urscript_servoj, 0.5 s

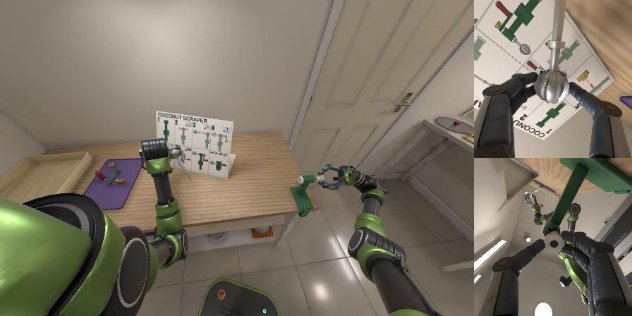R joints 22 42 41 109 -102 152, 619 -223 987, -40 92 1, -79 -34 -51, 22, tips 0 -20 146, 12 20 147, -12 19 146. L joints 29 16 125 -20 -107 -73, 560 475 1002, 77 7 -63, -46 75 -48, 43, tips 0 30 145, 12 -31 147, -12 -30 147. Torso joints 543. Base. Head 16 46. Camera 113 23 1550, 67 19 -72, 28 -96 0
servoj([0.3868, 0.7321, 0.7103, 1.8988, -1.7728, 2.6545]) # right
rq_move(210) # right
set_thumb([0.000, -0.020, 0.146]) # right
set_index([0.012, 0.020, 0.147]) # right
set_middle([-0.012, 0.019, 0.146]) # right
servoj([0.5040, 0.2765, 2.1873, -0.3463, -1.8605, -1.2762]) # left
rq_move(169) # left
set_thumb([0.000, 0.030, 0.145]) # left
set_index([0.012, -0.031, 0.147]) # left
set_middle([-0.012, -0.030, 0.147]) # left
set_torso([0.543])
set_base([0.000, 0.000, 0.0000])
set_head([0.2802, 0.8020])

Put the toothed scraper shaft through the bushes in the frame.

servoj([0.3788, 0.7218, 0.7323, 1.8932, -1.7569, 2.6595]) # right
rq_move(239) # right
set_thumb([0.000, -0.008, 0.141]) # right
set_index([0.012, 0.010, 0.143]) # right
set_middle([-0.012, 0.010, 0.143]) # right
servoj([0.1241, -0.0357, 2.4199, -0.3778, -1.7271, -0.6098]) # left
rq_move(198) # left
set_thumb([0.000, 0.004, 0.136]) # left
set_index([0.012, -0.009, 0.141]) # left
set_middle([-0.012, -0.009, 0.141]) # left
set_base([0.000, 0.000, 0.0001])
set_head([0.2786, 0.8012])
